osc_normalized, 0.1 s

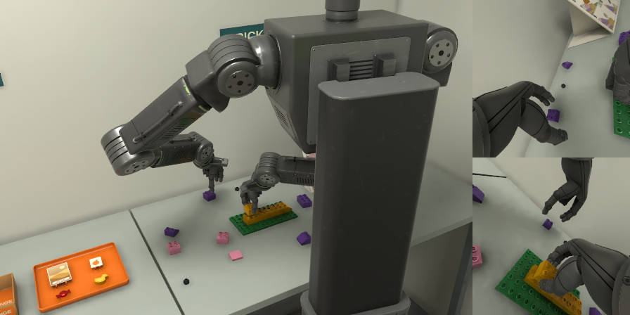R 337 115 56, 0 0 -100, 98 21 0, 26, tips 12 19 104, 20 57 105, 6 58 105, -8 35 47, -18 35 43. L 442 199 92, 0 -1 -100, -87 48 0, 54, tips 12 -6 105, 20 -72 106, 5 -73 105, -8 -34 56, -18 -33 50. Base. Camera -761 405 817, 86 -20 -46, -24 -97 -3

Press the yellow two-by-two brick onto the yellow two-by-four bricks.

[0.000, 0.000, 0.000, 0.000, 0.000, 0.000, 0.72, 0.000, 0.000, 0.000, 0.000, 0.000, 0.000, 0.000, 0.000, 0.000, 0.000, 0.000, 0.000, 0.000, 0.000, 0.000, 0.000, 0.000, 0.000, 0.000, 0.000, 0.000, -0.35, 0.000, 0.000, 0.000, 0.000, 0.000, 0.000, 0.000, 0.000, 0.000, 0.000, 0.000, 0.000, 0.000, 0.000, 0.000, 0.000, 0.000, 0.000]
